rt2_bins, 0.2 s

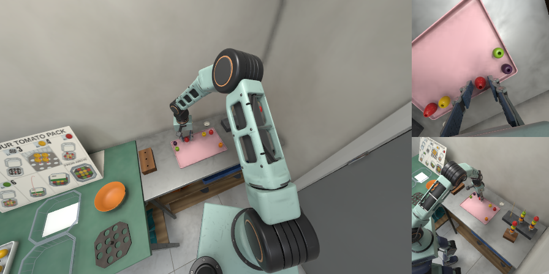R 486 336 33, 9 2 -100, -25 97 0, 43. Camera -6 146 716, 60 8 -79, 14 -99 0

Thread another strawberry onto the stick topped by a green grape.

0 128 128 128 128 128 130 208
